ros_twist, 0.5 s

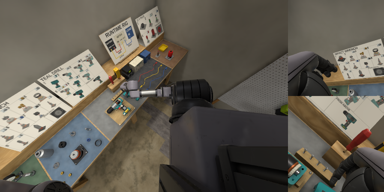R 394 -495 937, 0 -5 -100, 89 -46 2, 8, tips 15 30 124, 22 63 126, 5 43 74, -11 40 66, -27 38 60. L 621 -50 1498, 0 0 -100, -100 0 0, 96, tips 15 12 123, 26 -105 124, 5 -106 125, -16 -106 122, -40 -102 103. Base. Head -83 62. Camera 168 -63 1723, 6 -46 -89, -99 -12 0

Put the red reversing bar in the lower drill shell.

right_twist: {linear: {x: 0.069, y: -0.096, z: 0.010}, angular: {x: 0.10, y: -0.02, z: -0.91}}
right_gripper: {position: 0.008}
right_thumb: {thumb_x: 0.000, thumb_y: 0.000, thumb_z: 0.000}
right_index: {index_x: 0.000, index_y: 0.000, index_z: 0.000}
right_middle: {middle_x: 0.000, middle_y: 0.000, middle_z: 0.000}
right_ring: {ring_x: 0.000, ring_y: 0.000, ring_z: 0.000}
right_little: {little_x: 0.000, little_y: 0.000, little_z: 0.000}
left_twist: {linear: {x: 0.000, y: 0.000, z: 0.000}, angular: {x: 0.00, y: 0.00, z: 0.00}}
left_gripper: {position: 0.096}
left_thumb: {thumb_x: 0.000, thumb_y: 0.000, thumb_z: 0.000}
left_index: {index_x: 0.000, index_y: 0.000, index_z: 0.000}
left_middle: {middle_x: 0.000, middle_y: 0.000, middle_z: 0.000}
left_ring: {ring_x: 0.000, ring_y: 0.000, ring_z: 0.000}
left_little: {little_x: 0.000, little_y: 0.000, little_z: 0.000}
cmd_vel: {linear: {x: 0.000, y: 0.000}, angular: {z: 0.000}}
head: {pan: 0.00, tilt: 0.00}
